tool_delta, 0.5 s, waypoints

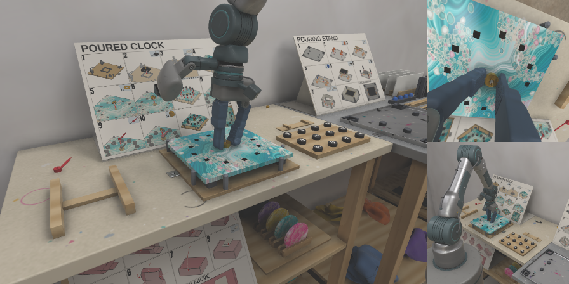R 13 243 564, -11 99 -6, -88 -12 -45, 24. Base. Camera 280, -1 39 92, 100 2 0

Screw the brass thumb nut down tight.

R497499500500497524476 B500499500
